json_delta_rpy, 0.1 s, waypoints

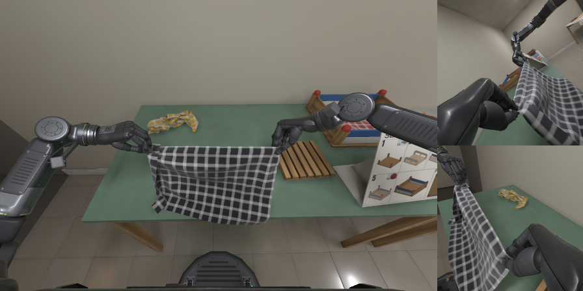R 412 -187 226, -33 37 -87, 80 60 -5, 0, tips 15 37 125, 20 49 125, 4 48 126, -12 47 122, -28 49 109. L 409 231 226, 12 -56 -82, -18 80 -57, 0, tips 16 -42 124, 22 -52 126, 3 -46 126, -12 -47 121, -27 -48 109. Base. Head 0 48. Camera 70 0 622, 67 0 -74, 0 -100 0

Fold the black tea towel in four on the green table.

{"right": {"position": {"x": 23.5, "y": 0.3, "z": -18.6}, "rotation": {"roll": 1.0, "pitch": 0.1, "yaw": 1.5}, "grip": 0.01, "thumb": {"thumb_x": 2.2, "thumb_y": 18.6, "thumb_z": -6.4}, "index": {"index_x": -0.6, "index_y": -9.6, "index_z": -2.9}, "middle": {"middle_x": 0.7, "middle_y": -5.5, "middle_z": -2.7}, "ring": {"ring_x": 0.0, "ring_y": 0.5, "ring_z": 0.0}, "little": {"little_x": 0.1, "little_y": 0.0, "little_z": 0.0}}, "left": {"position": {"x": 23.5, "y": 0.2, "z": -18.4}, "rotation": {"roll": -0.2, "pitch": -0.2, "yaw": -0.3}, "thumb": {"thumb_x": 0.3, "thumb_y": -11.7, "thumb_z": -5.2}, "index": {"index_x": -2.2, "index_y": 12.8, "index_z": -5.0}, "middle": {"middle_x": 0.8, "middle_y": 3.6, "middle_z": -2.1}, "ring": {"ring_x": 0.0, "ring_y": -0.4, "ring_z": 0.0}, "little": {"little_x": -0.4, "little_y": -0.7, "little_z": 0.0}}, "base": {"forward": -0.2, "left": 0.0, "turn_left": 0.0}, "head": {"pan": 0.1, "tilt": -0.1}}
